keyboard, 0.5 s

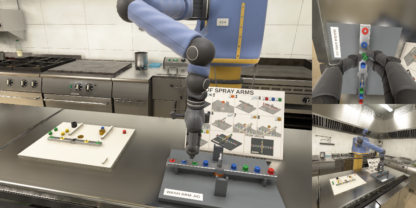R 133 452 694, 0 100 1, 21 -1 98, 7, tips 0 -15 177, 15 14 178, -15 15 178. Base. Camera 565, 0 36 93, 100 0 0

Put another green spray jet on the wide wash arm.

> d9 f8 s5 x7 middle 0 -1 0
